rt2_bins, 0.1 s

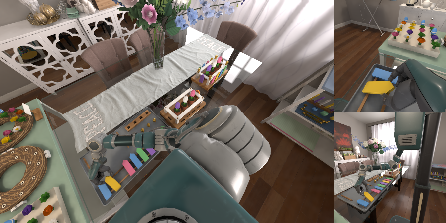R 319 185 58, -51 0 -86, 1 100 -1, 19, tips 15 23 124, 15 70 126, 6 44 73, -10 41 64, -22 40 58. Base. Head -46 60. Camera 99 -49 755, 34 -36 -87, -72 -69 0

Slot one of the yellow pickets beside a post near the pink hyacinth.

0 127 128 130 128 129 128 211 128 128 128 128 128 128 128 128 128 128 128 128 128 128 128 128 128 128 128 128
